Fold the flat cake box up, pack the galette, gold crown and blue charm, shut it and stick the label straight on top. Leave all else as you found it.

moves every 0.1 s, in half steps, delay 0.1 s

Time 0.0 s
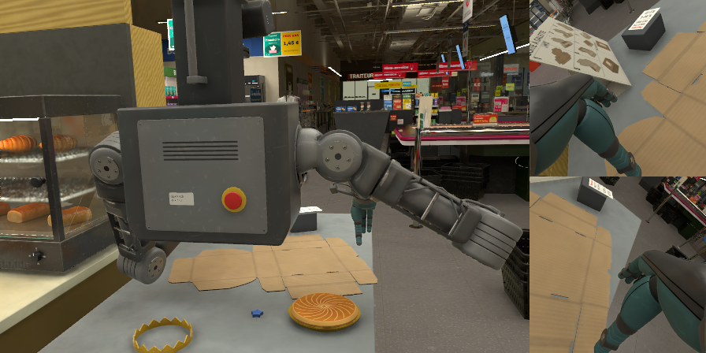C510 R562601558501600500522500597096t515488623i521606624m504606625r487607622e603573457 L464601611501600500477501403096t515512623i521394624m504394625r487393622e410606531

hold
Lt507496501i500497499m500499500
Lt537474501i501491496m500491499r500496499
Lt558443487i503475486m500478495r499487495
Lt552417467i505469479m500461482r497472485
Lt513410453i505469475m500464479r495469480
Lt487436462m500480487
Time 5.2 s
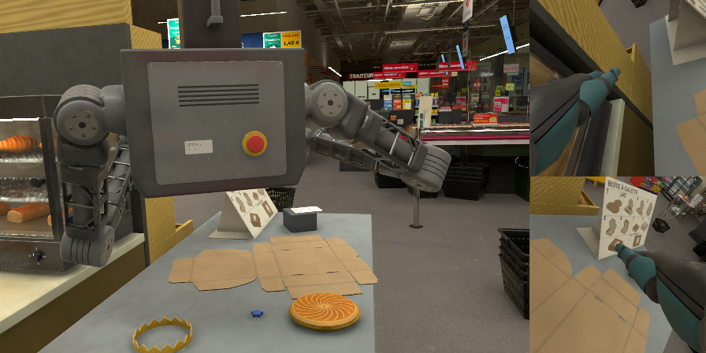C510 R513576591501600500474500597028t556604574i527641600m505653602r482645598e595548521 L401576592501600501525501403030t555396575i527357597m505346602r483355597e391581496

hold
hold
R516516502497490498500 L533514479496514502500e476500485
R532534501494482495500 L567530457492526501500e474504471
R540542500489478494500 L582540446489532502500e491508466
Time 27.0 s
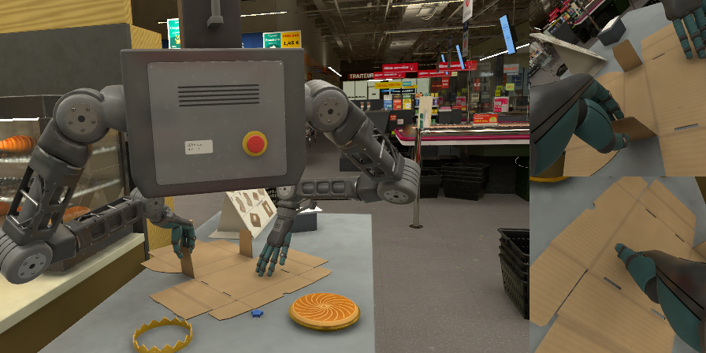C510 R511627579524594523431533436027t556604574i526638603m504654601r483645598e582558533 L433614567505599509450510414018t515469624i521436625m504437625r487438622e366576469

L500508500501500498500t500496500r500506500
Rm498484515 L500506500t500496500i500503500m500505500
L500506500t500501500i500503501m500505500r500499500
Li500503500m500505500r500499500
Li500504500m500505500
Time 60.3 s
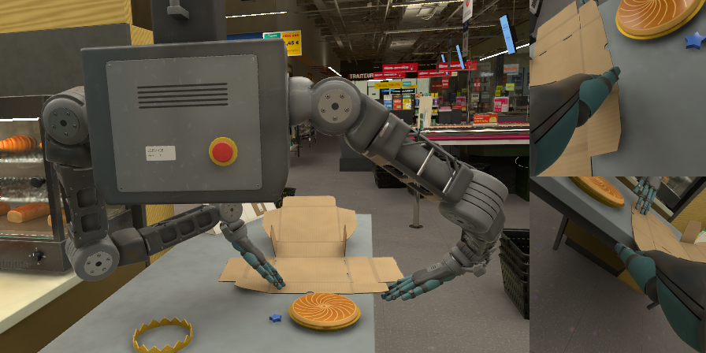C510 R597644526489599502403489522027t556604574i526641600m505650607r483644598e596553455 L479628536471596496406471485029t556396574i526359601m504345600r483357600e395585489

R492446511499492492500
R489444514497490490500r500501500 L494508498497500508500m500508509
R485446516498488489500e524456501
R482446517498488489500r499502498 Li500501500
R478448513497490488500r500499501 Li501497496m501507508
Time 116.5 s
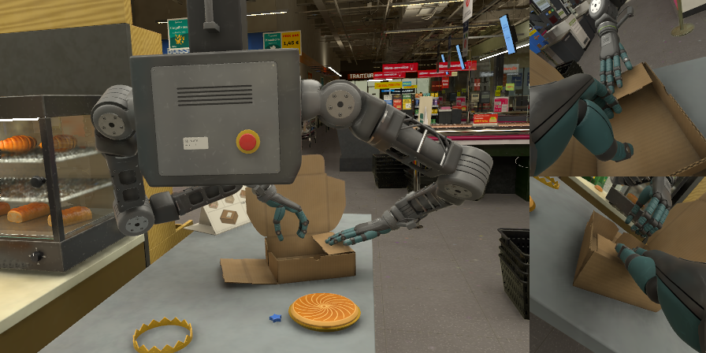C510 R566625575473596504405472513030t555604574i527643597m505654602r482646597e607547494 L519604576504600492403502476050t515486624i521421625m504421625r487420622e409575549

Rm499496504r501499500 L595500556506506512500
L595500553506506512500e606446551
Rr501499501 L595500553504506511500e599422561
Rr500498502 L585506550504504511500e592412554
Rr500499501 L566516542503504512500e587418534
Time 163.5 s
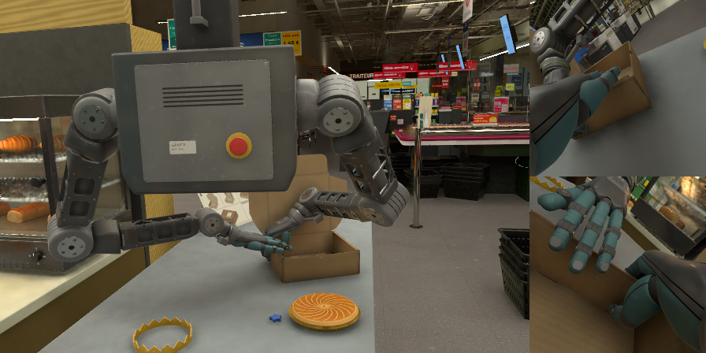C510 R499627586479598495404479480005t516539622i521558623m504560623r488564620e569568519 L492624558525596511412527460028t556396575i527357597m504349606r482355597e376579506

Rm501495499
Ri500486495m501494499
Rt503521491i499485495m501493498r500499500
Ri499484495m500493498r500499500
L500502500
Rt502523490i500484494m500493498r500499500 L498516496
L496530492
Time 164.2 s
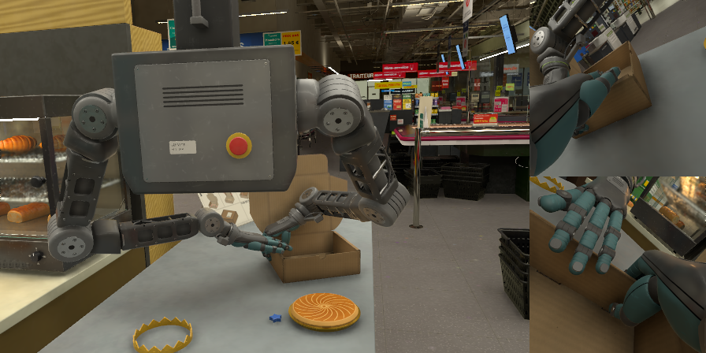C510 R499627586479598495404478480004t515539622i521557625m504558624r488561620e569568519 L492624558525596511412528460028t556396575i527357597m504349606r482355597e376579506

R501506498 L498530493
R501508498 L495528496
R501510498t502524488i497484493m500493497r500498500 L495532496
L495536496m500500499
R501510498 L494540495m500503503
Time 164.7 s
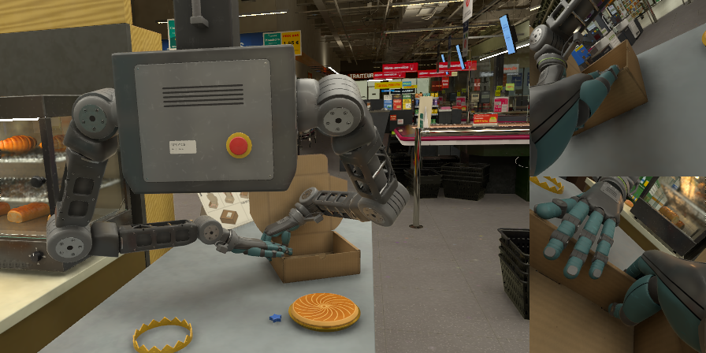C510 R499627587479598495404478480004t516539623i521557624m504558624r488560621e569568519 L492628558529595512413531461029t556395571i527357597m504345600r482354596e375579505

R501512498501500498500 L492544494m500504503r500502503
L492544494t499503505m500504503r500503503
Lt499503506i499500500m500504503
Lt499504507m500505503r500505505
Lt498504508r500504504
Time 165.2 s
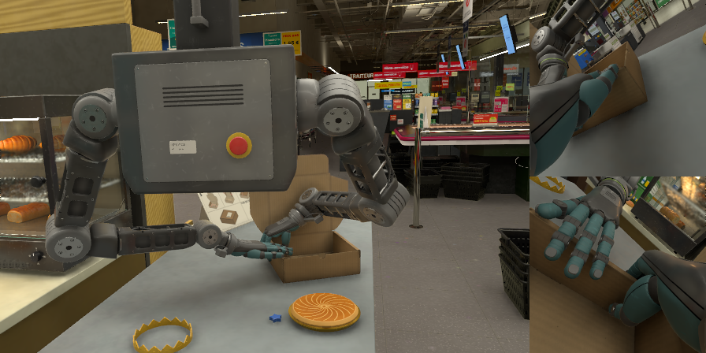C510 R499627586479598495405478479004t515538623i519557624m504558624r488560621e569568519 L492629558532594513415535461029t556394570i527356596m505344599r483354595e375579505

Rt502520491i501487495m500495498r500498500 Lt498504509m499503501
Rt500508498i501495499m500498500r500499500 Lt497505510i500501502r500505507
Rt500499500i500501500m500501500r500501500 L490536493497498518500t497505511m500498499r499505506
Rt500497500i499503500m500503500r500504500 Lt497506511i500502503r499506507
Rt500495500i499505500m500505500r500504500 Lt496505512
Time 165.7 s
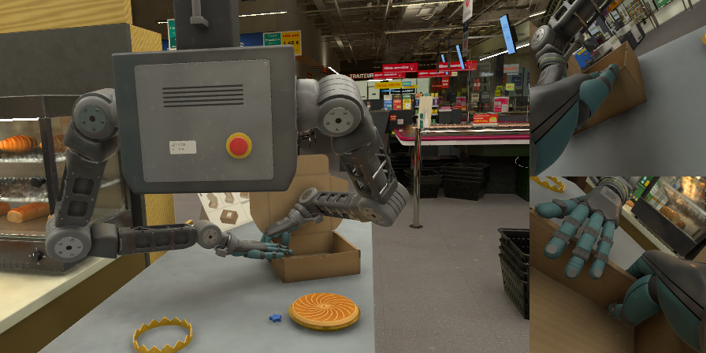C510 R499628587479598496404479480008t516537623i520559625m504560624r488561621e569568519 L493629558532594513415534461029t556394570i527354594m504347601r482354595e375579505

Rt499487501i500511500m500510500r500511500 Lt497506512i500504505m500500501
Ri501511500m500510501r500507500 Lt496506512i500505505r499505506
Ri501507501m500506501 Lr500505507
Rt500494501r500501501 Lt497507513i500503502
Rt500495501 Li500501500
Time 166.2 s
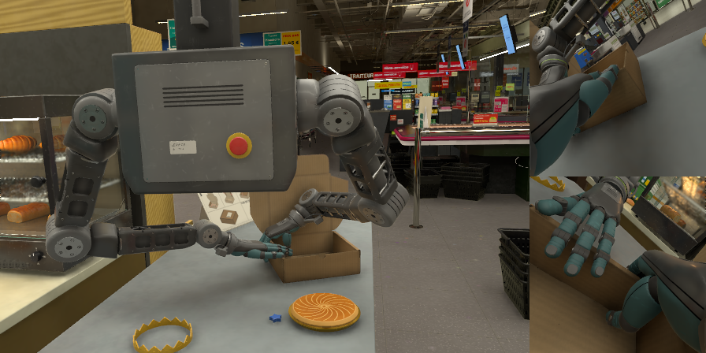C510 R499628587480598495404479480029t515527623i520571625m504570625r488570621e569568519 L493629558532594512415535461027t556395571i527359599m504347602r482352594e375579505

Rt500495501i501499500 Lt497506512i500499499r500506507
Rt500495501 Lt497507512r500507508
L488538493t497506511r500507508
Rt500495501 L488506493t496506511i500499499r500507508
R500498497 L489466494497500520500r501508508
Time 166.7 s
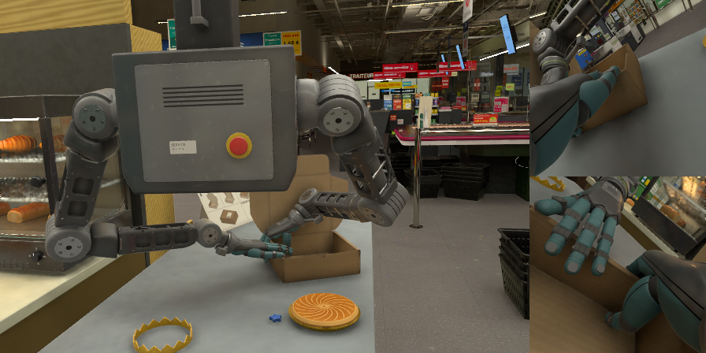C510 R499628587480598496404479480030t515525624i521570626m504570625r488570622e569568519 L492627557531594512414533461030t555397576i527358598m504347602r481356599e375579505

R496462495502498491500t500494501 L495452494502508521500r501505505
R495418494503498482500t500495501 L502452494507518518500t500501501r501502501
R504396498505500476500t500501500e540460517 L508464493511524518500t502496494r500495494
R518402499506502475500t500503500 L509476492513528520500t503495492r500493492e502482551
R549428494504508481500 L508484489513530520500
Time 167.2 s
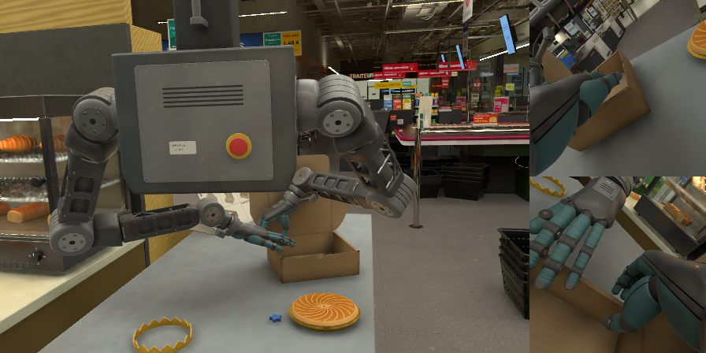C510 R500611586493600498402493479034t515521625i521570626m504570625r488570622e574564521 L492618556519597515406522475032t554399580i527357597m504347602r483363607e375577512

R578454493502514491500 L506486489513530520500t501498496
R596472492497518498500 L507486488513530520500r500495495
R594476490496520499500t500501500 L508484489512532517500t501500499
R576482492493522500500 L507484490512532517500t499500500
R555484493491524498500 L506486489513530520500t499500500r499497496
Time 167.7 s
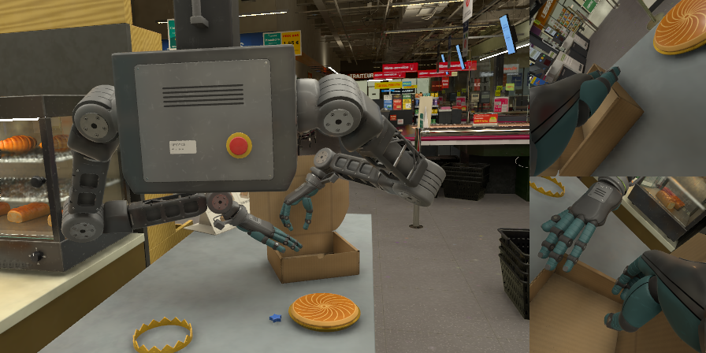C510 R522600583500600498400500494032t515523625i521570626m504570625r488570622e589555514 L493614553508597524400507505029t556396574i527357597m504347602r483357601e377573524

R532488491487528498500 L507486488513530520500t499500500r499497496
R514490491482530497500 L507486488512530517500t501500500r500498497
R503494490480530497500 L506486489512530517500t501500500
R497494490480532497500 L506486489513530520500
R496494489479532495500 L508486489513530520500
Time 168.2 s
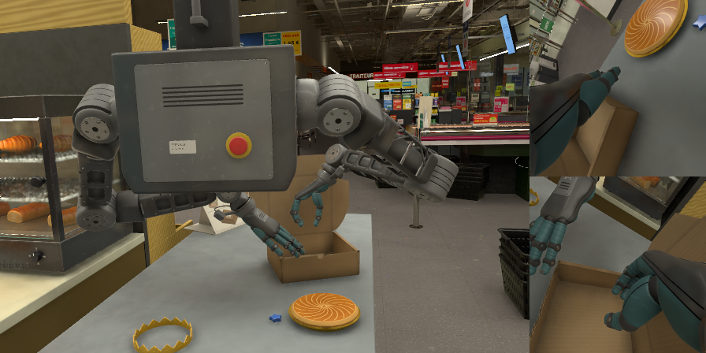C510 R527597580500598482403504523031t515524625i521570626m504570625r488570622e594552508 L494609550499593537408485535029t556396574i527357597m504347602r483358601e384568536

R496492489479532495500 L508486489514530518500r499497496
R494494491480532497500 L506486489514530518500
R496494492480532497500 L504486488511530518500
R497494490480532497500 L507486488511530518500
R497492490480532497500 L506486489514530518500
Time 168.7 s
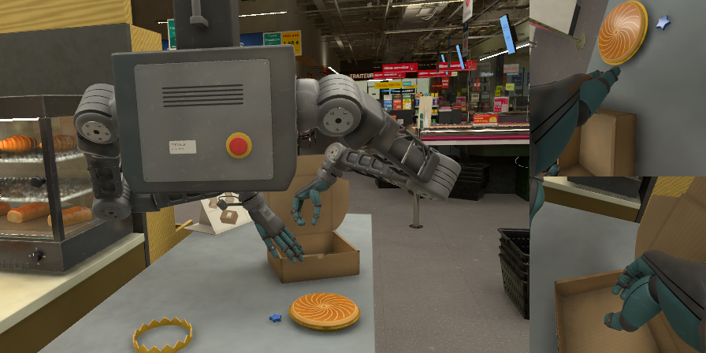C510 R526595577496594466413513547031t515524625i521570626m504570625r488570622e595551508 L495606548497588548423467554029t556396574i527357597m504347602r482358601e391565543

R497494488480532497500 L506486489514530518500
R496494489480532497500 L504486488513530520500
R497496490478532496500 L504486488513530520500
R498494489478532496500 L506486489512530517500
R498494489481532496500 L506486489512530517500
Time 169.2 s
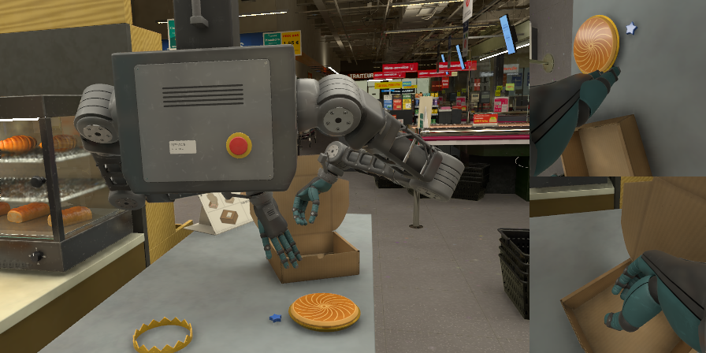C510 R525593574485586451431526567031t515524625i521570626m504570625r488570622e596550506 L497602545498580560448448567029t556396574i527357597m504347602r482358601e400560550

R498494489481532496500 L504486488513530520500
R497494488478532496500 L504486488513530520500
R498494489478532496500 L506486489514530518500
R498494489480532497500 L506486489514530518500
R500494487480532497500 L504486488512530517500
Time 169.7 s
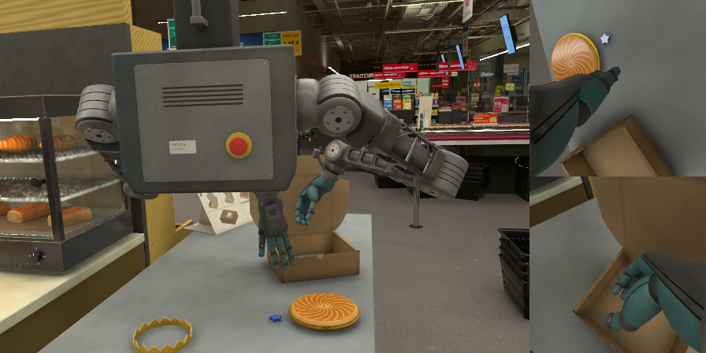C510 R524591570470575441456544578031t515524625i521570626m504570625r488570622e598549504 L498597542505570571481431570029t556396574i527357597m504347602r482358601e411553556

R498494486480532497500 L504486488511530518500
R497496488480532497500 L503486490513530520500
R498494489481532496500 L503488490514530518500
R500494487479532495500e510488493 L503486490514530518500
R498494486478532496500e510488493 L503486490514530518500
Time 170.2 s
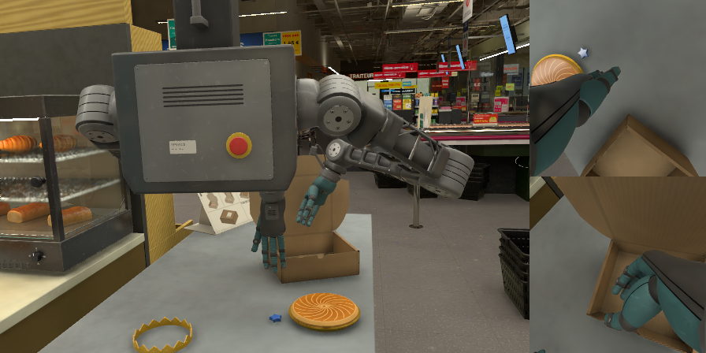C510 R522589566454565439482560578031t515524625i521570626m504570625r488570622e601547501 L499593539515563577512422561029t556396574i527357597m504347602r482358601e421547559

R498494486480532497500 L504486491514530518500
R498494486480532497500 L503486490513530520500e528498496
R498494486480532497500 L503486490513530520500e522520484
R498494486478532496500 L504488488514530518500e517530480
R498494486480530497500 L503486490514530518500e515528479
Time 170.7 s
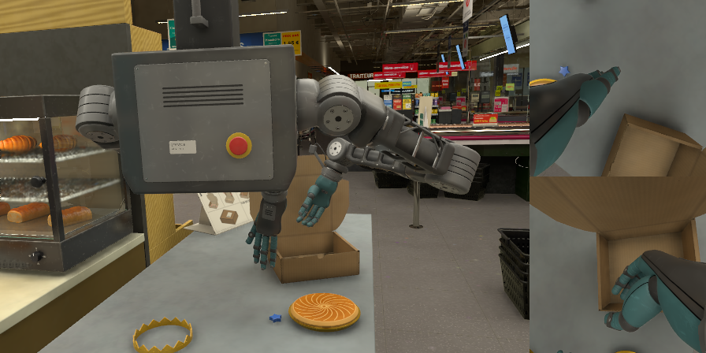C510 R521587563438555444506574567031t515524625i521570626m504570625r488570622e603545498 L500589537527556578541419543029t556396574i527357597m504347602r482358601e427547557

R497496490487520498500 L502486491514528518500e517514488
L502488491511524516500e520490500
L501494496506514509500
hold
hold
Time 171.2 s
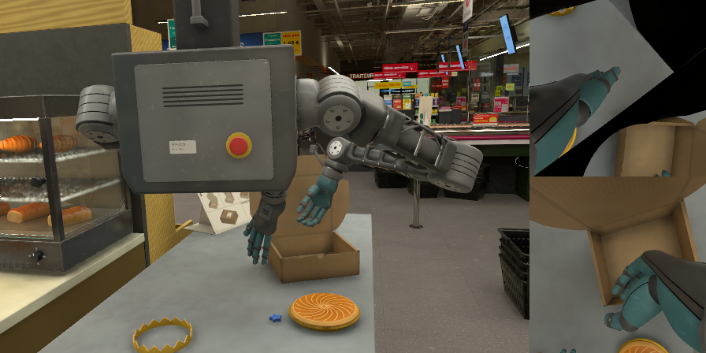C510 R521586562434553447512578562031t515524625i521570626m504570625r488570622e603544497 L501587535535553577555422529029t556396574i527357597m504347602r482358601e431547556

hold
B492501500
B477503500
B462506500
B451507500
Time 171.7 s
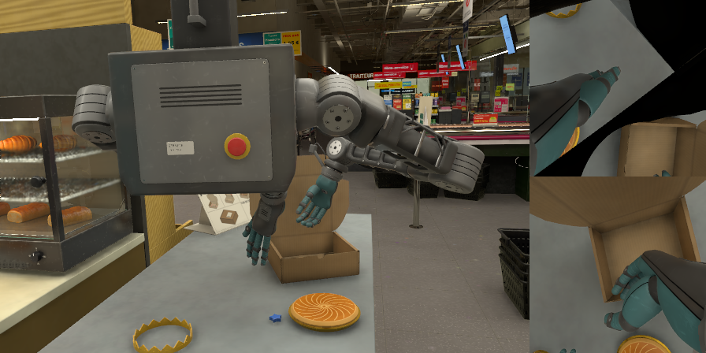C510 R519586554434553447512578562031t515524625i521570626m504570625r488570622e601544489 L499587527535553577555422529029t556396574i527357597m504347602r482358601e429547548

B448507499
B453507499
B465505500
B481503500
B495501495
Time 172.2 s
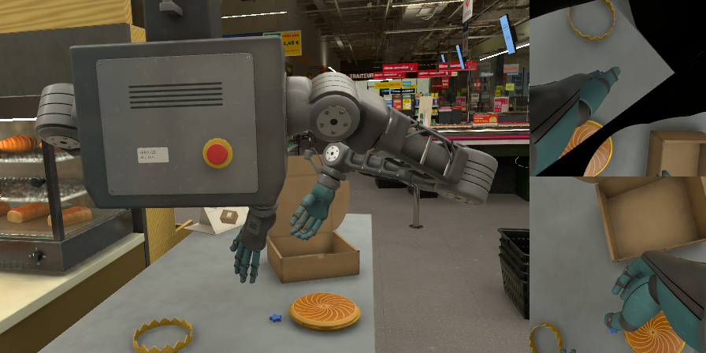C510 R514587532434553447512578561031t515524625i521570626m504570625r488570622e597544470 L494587505535553577555422529029t556396574i527357597m504347602r482358601e425547529

L501498508 B502500482
B502500466
B501500450
B500500439
B500500433
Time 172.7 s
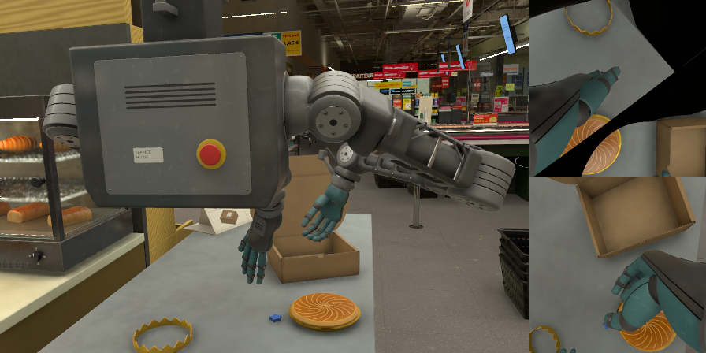C510 R526586525427553457521578559031t515524625i521570626m504570625r488570622e599544450 L503587502545553572559422521029t556396574i527357597m504347602r482358601e436547532

B499500433
B499500438
B500500447
B500500460
B500500477
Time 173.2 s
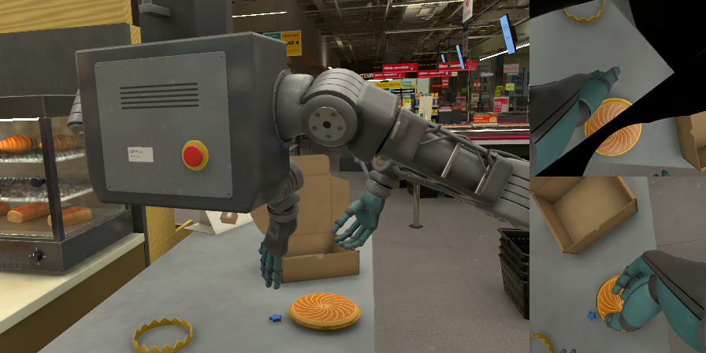C510 R541586510419553473533578554031t515524625i521570626m504570625r488570622e596544421 L514587492559553561562422508029t556396574i527357597m504347602r482358601e455547536

hold
hold
hold
hold
hold
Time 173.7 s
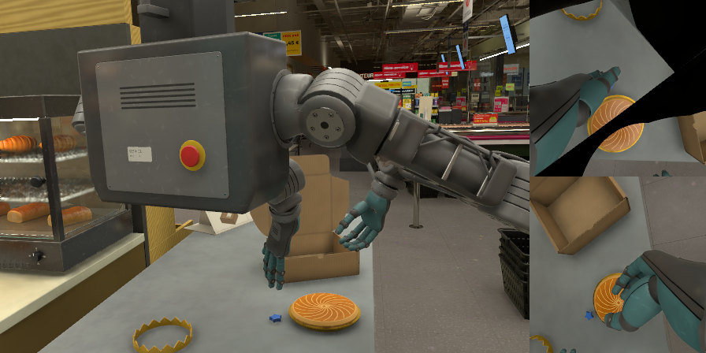C510 R542586509419553474534578553031t515524625i521570626m504570625r488570622e596544420 L514587492560553560562422507029t556396574i527357597m504347602r482358601e456547536

R499526494 L506526499e491524488
R500554490 L508552499502502501500e479548477
R499566484 L509564494502504501500e473558470
R501560488 L509558494502504501500e474554468
R500538493 L506538499e483534480
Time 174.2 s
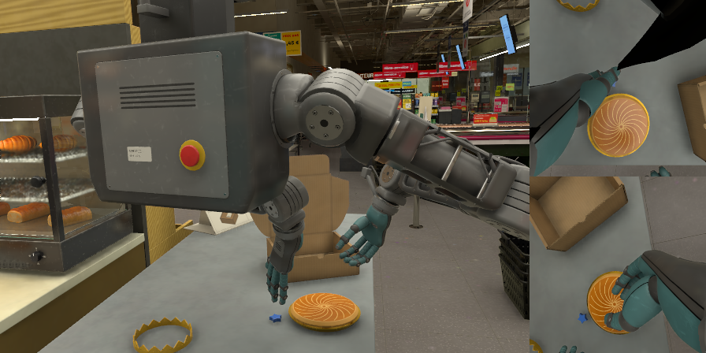C510 R542597507419553474533578553031t515524625i521570626m504570625r488570622e595546418 L516597491561553559562422506029t556396574i527357597m504347602r482358601e453555532

hold
hold
hold
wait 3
Lt504503502i502499499m500499499
Lt505506505i505498498m501498498r498496495
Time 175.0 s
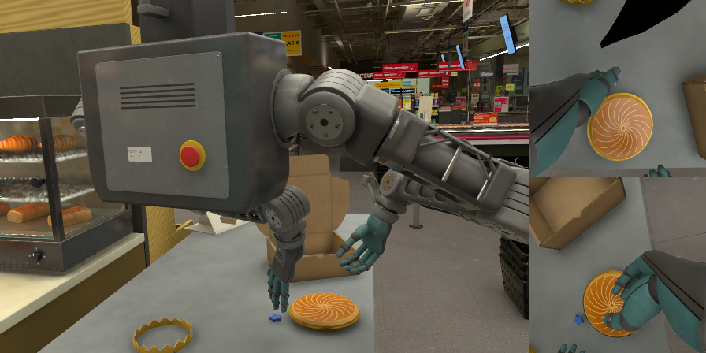C510 R542600506419553474533578553031t515524625i521570626m504570625r488570622e594547417 L517600491561553559562422505029t556396574i527357597m504347602r482358601e450560530

Lt507510508i507497497m501497497r496495494
Lt509511508i506498497m501497497r495495493
Lt508510507
Lt504507506
Lt502504503
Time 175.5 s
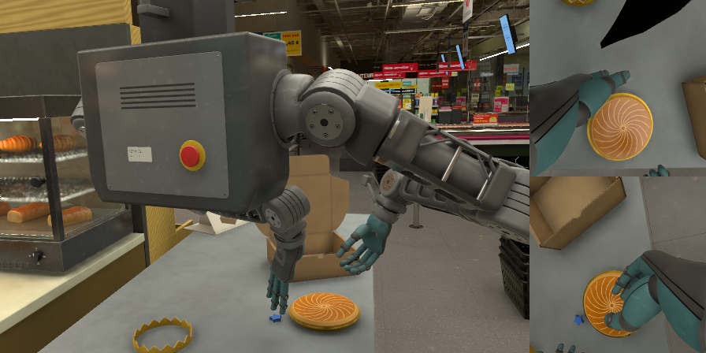C510 R542600506419553474533578553031t515524625i521570626m504570625r488570622e594547417 L517600491561553559562422505045t567410585i534355595m505344599r478354597e450560530

Lt502502501
Rt503501500i500505500m500501500
Rt522509499i502521501m500514503r499506501
Rt544530488i507549491m500541503r497525501
Rt549550472i511564474m501570487r494550494
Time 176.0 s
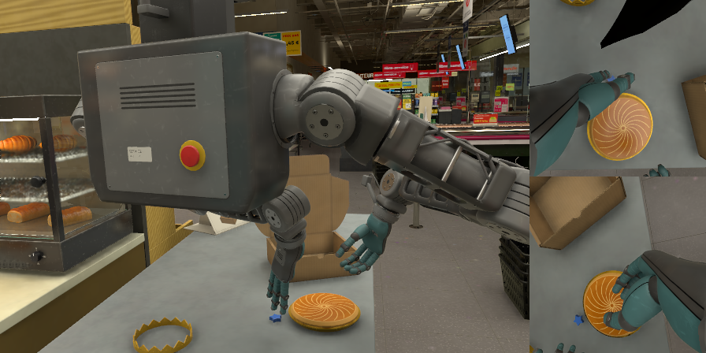C510 R542600506419553474533578553037t527528625i522582627m504577627r487573623e594547417 L517600491561553559562422505048t569412587i534355595m505344599r478355597e450560530

Rt531555464i510550473m502570472r492561481
Rt513538471i507527479m502546471r492552472
Rt503516486i503512487m501520481
Rt498506496m501506492r498513486
Rt498503498
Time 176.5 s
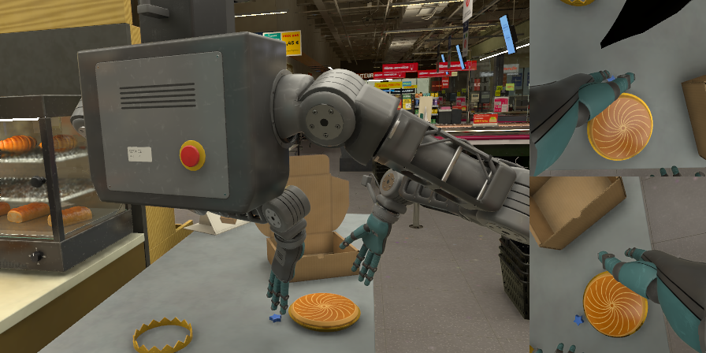C510 R542600506419553474533578553050t571584588i534644596m505655601r477645597e594547417 L517600491561553559562422505048t569412587i534355595m505344599r478355597e450560530

R500506500i499490510m500489511r501490510 L502506501i498510510m500511512r501509509e496508495
R496518499 L502518501r501509509e485522486
R492528497i499490510r501490510 L502528501i499508508e480528483
R492530497i499494505m500496503r501495505 L502530504i500500499m500501500r500500499e482524484
R494528498i500498502m500508492r500498502 L504528505t499499500i501494494m500494493r499494494e484522485
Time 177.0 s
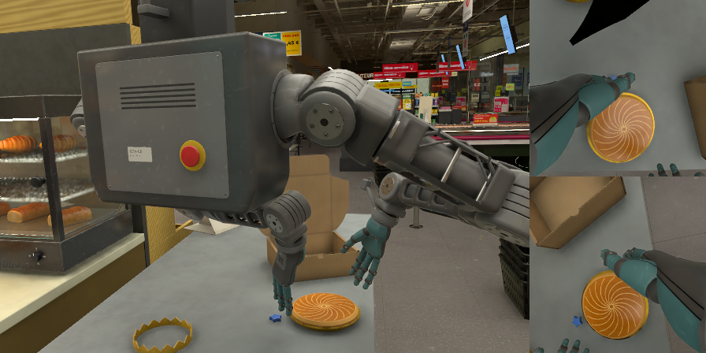C510 R541603506419553474533578553036t569587586i533636604m505642614r478637605e594548417 L517604491561553559562422505035t569412587i532367608m505357613r479366609e448563528

R495528496t498502500i499496504m500505495r501496503 L506528505t498499500i501497496m500497496r499497497e482524481
R494530495t496503499i499492506m500501498r501493505 L505530504t499499500i500501500m500501500r500501500e484522481
R494530495t495504499i498490507m500495504r501490507 L503528502i500503502m500503502r500503502e491512488
R491526496i499491506m500496502r501489507 L508526506t499500500m500502501r500502501e494510491
R486522492t503498501i501506496m500502497r499504497 L516522509i500500499m500501500r500501500e493516482
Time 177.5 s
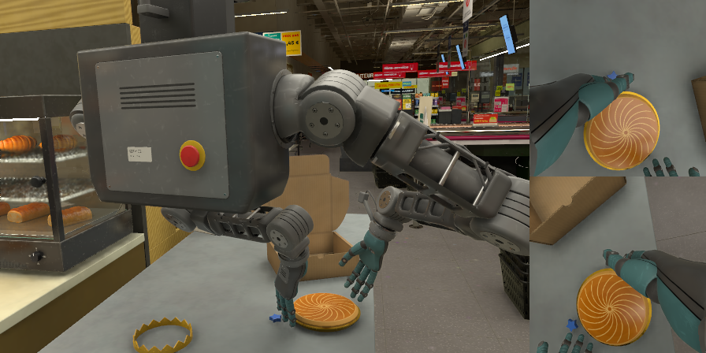C510 R539612505419553474533578553026t565591586i531625613m505638618r480627613e592551417 L519612492561553559562422505030t568411587i532370611m505362617r479370612e444569523

R481514488 L517516510i500500499m500501499r500500499e493516480
R482506487t504497501m500502497r499509494 L517508510t498498499i500500499m499501499r500500499e495512484
R482506487m499505494 L519506514t497497498i500499499m497500499r499500499e497510488
R478506486m499502496r499504497 L521506515504500495500t496497498i500499498m497500499r498500499e497508490
R480506487m499504494 L518506516i500499498m497501500e499504494
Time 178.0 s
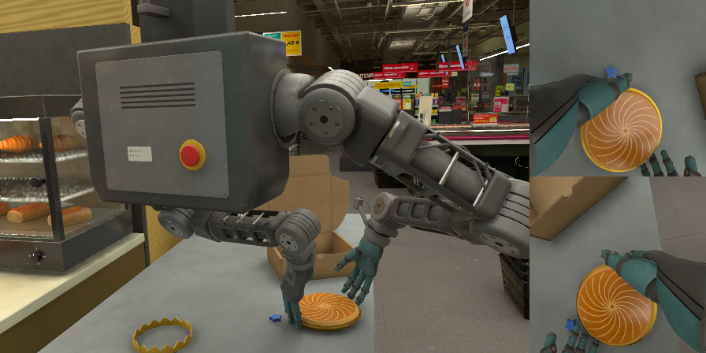C510 R536613503420555475536576554034t568588587i532632608m506642614r479634608e591551415 L522614494559556558565424507026t565409585i532375614m508362617r481371613e443572519

R484508491m499500498 L512504514506500492500t497499499i500499498m497502500r499501500e497502500
R489508492r499498502 Lt497498499i500499498m498502501r499502500
Rm499497502r499497503 Li500498498m498502501r499502500
Rm499496504r499496503 Li500498498m498502501r499502500
R490506493m499495505r499495504 Li500498497m498502501r499502500
R490498493m499495506r498494504 L508496509i500498497m498502501r499502500
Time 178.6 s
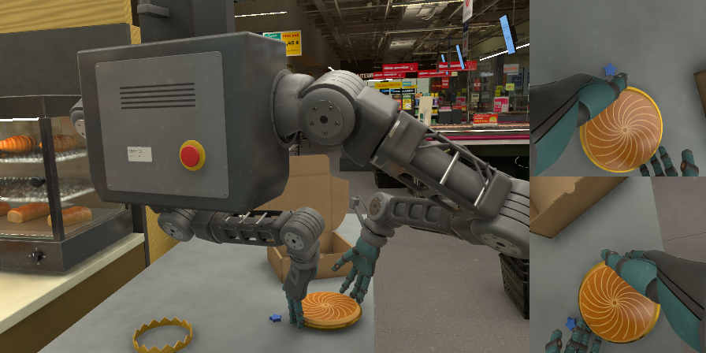C510 R535613503421556475537575555035t569588587i532632608m506645609r480637606e591551415 L523614494559557557566425507022t560406584i531378616m508361617r480370612e443573518

R489488494m499494506r498493505 L508486509i500498497m498502501r499502500e494504498
R489480494m499493507r499492506 L508476509i500498497m499502501r500502500e493508492
R489476494m500490508r501491508 L507472508i500498497r501502501e495506494
R490476493m500489509r502490508 L508474506i501498497m500503501r501502501e498500499
R489478494m500488510r502489509 L510474507i501498497m500503501
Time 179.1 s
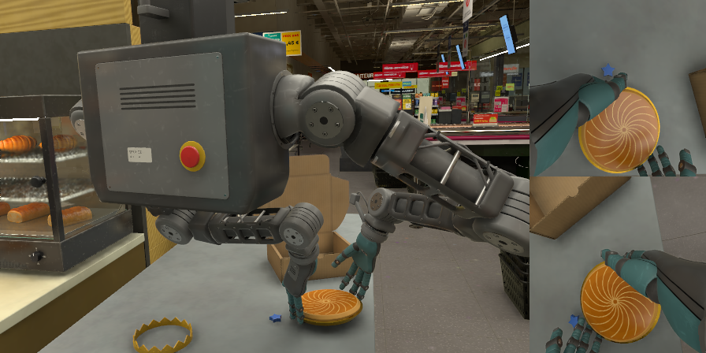C510 R535609503421555475536576554036t569588587i532632608m505646610r477637605e593550415 L523610495560555558565424506021t560406584i530380617m506360616r479369611e441574516

R488488493m500488509 L510482507i501497497m500503501
Rm500487510r502489508 Li500497497r501503501
R488500493r502491507 Li500497497r501503501
Rm500489508 Li500497497
Rr503493506 Li500497497m500504502
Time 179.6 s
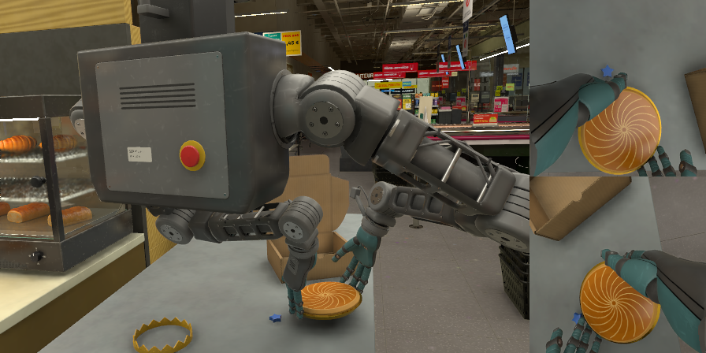C510 R535607503420555475536576554034t569588587i532632608m506642613r478632609e593549414 L523608495560555558564424506021t560406584i531380618m507360615r479368611e442574517

Rm499489508 Li500497497m500504502r501503502
Rr503493505 Li501497497m500504502
Li501497497m500504502
Li501497497m500504502
Rr502494504 Li500497497m500504502
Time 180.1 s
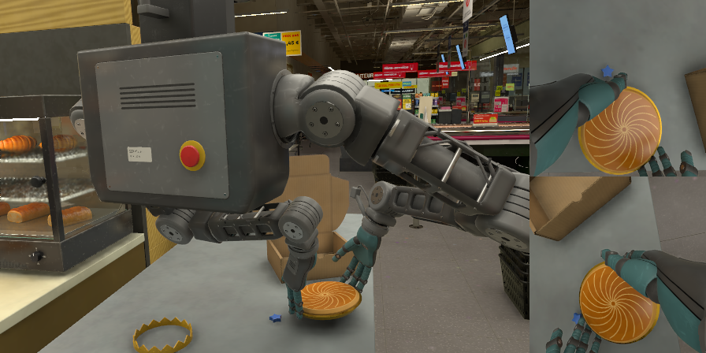C510 R535607503420555475536576554034t569588587i532632608m506641614r479631610e593549414 L523608495560555558565424506021t560406584i531381618m507359615r479368611e442574516

Li500497497m500504502
Rr501495503 Li500497497m500504502
Rm498490507 Li501497497m500504502
Rr501496503 Li501497497m500504502
Li501497497m500504502
Rm498490507r502497503 Li500497497m500504502
Li500497497m500504502
Rr502496503 Li500497497m500504502
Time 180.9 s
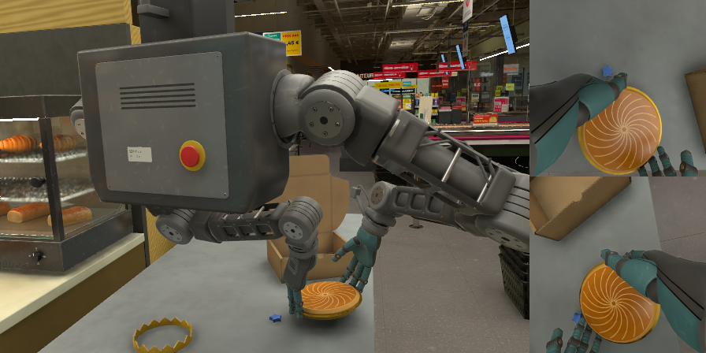C510 R535607503420555475536576554034t569588587i532632608m506641614r479632609e593549414 L523608495560555558564424506020t560406584i531382618m507360615r479368611e442574516

Rr502496503 Li500497497m500504502
Li500497497m500504502
Li501497496m500504502
hold
Li500499498
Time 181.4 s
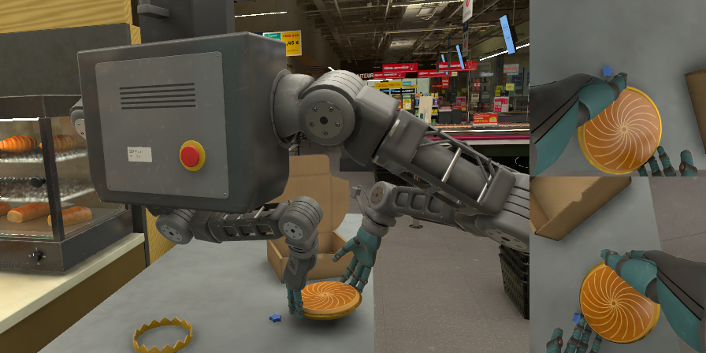C510 R535607503420555475536576554034t569588587i532632608m506641614r479632609e593549414 L523608495560555558564424506021t560406584i531381618m507359615r479367610e442574516

Rr501497502 Li499507502m500508505r501504502
R488498493 L508492506t508506503i501488492m499500500r500498498
R488478493 L508472506
R489454494 L510450507t508506503r500498497
R492442497 L510436507i501496497r501500498e540448550
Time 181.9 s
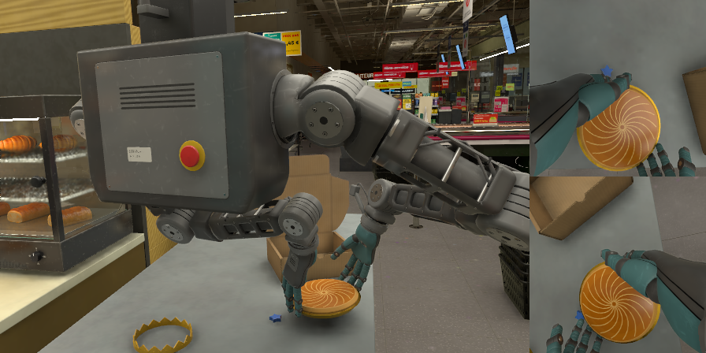C510 R535602502420555475535576554033t569588587i533632608m506641614r479632609e594547414 L524603495560554558564423505035t567411586i532369608m505355610r478363606e443573517

R494440498 L507436510m500505504e556416579
R494446508496500505500r502498502 L506442522m500507506e542420571
R494452518496502505500r502499501 L504452528502502497500m500510508r502506503e519442552
R490464530496504505500m499492505 L501460538502504497500m500512509r502507505e497458545
R491474543498504503500r501500501 L502470554502506497500m500513510r502508506e485456551
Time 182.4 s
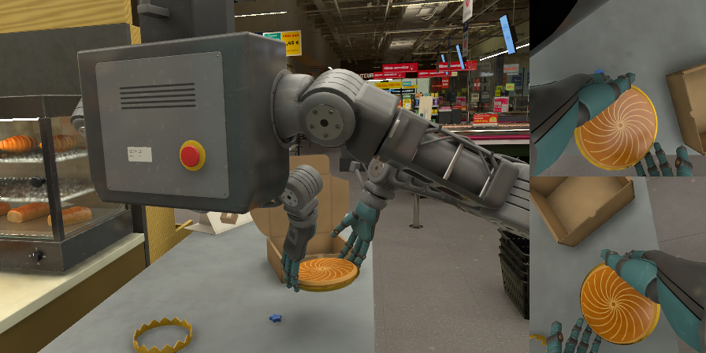C510 R535590505419554476536577553033t569588587i533632608m505640615r479631610e595545416 L524591498561554558564423504037t569413587i532368608m505353609r478363603e451559530

R491484558498506503500m499492505r501500500 L502480571502508497500m500513510e477442565
R490492567498508503500m499493506 L501488583502510497500m500513510r501507506e466440567
R490496574499508504500m500493506 L500494590502510497500m500513510r501507507e453452557
R488498576499508504500 L500496590501510496500m500513509r501507507
R488500576498510503500r501498502 L502496591501512496500m500513509r501507506
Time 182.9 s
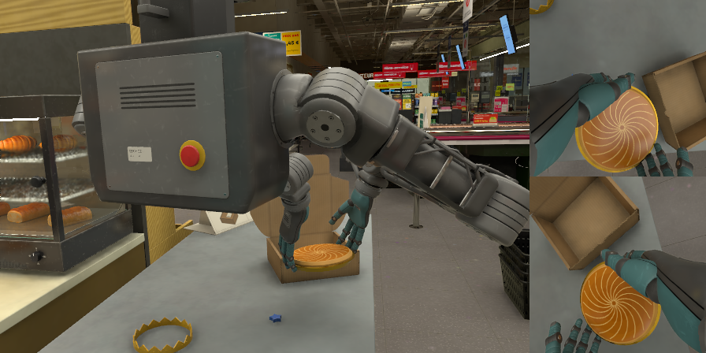C510 R535587523418554482540577551035t569588587i533632608m505643612r479634608e592551430 L523588517565554553564423500035t569413587i532368608m506357612r479367607e444547544

R487500578498510503500m500489508 L502496591504512495500r501506505
R487500578499510504500 L504494592504510495500
R488502576499510504500m499488508r501497503 L504494592501510496500
R487502578498510503500m499488508r501496503 L502496594501512496500m499512508
R486500579498510503500 L502496594504512495500r502505505
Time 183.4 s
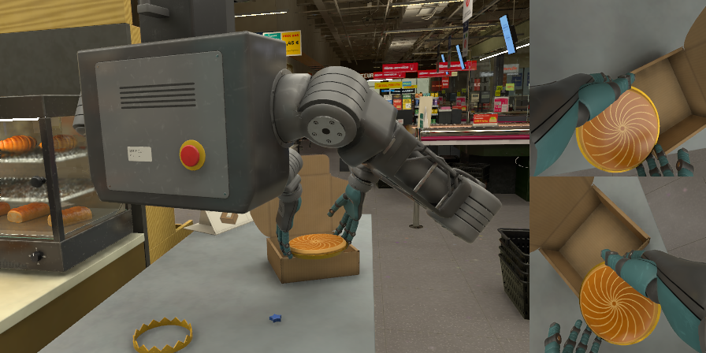C510 R535587545417554491545577546034t569588587i533632608m506642613r479634608e586555447 L522588539570555546564423494034t569413587i532368608m506359613r478367609e430539553

R486500579499510504500 L502494591504512495500m499511508
R487500578499510504500r500497503 L505494591502512494500
R487500578499508504500 L505494591502512494500r502506504
R486500579499508504500 L505494591502512494500
R486500576499510504500 L506494586502510494500
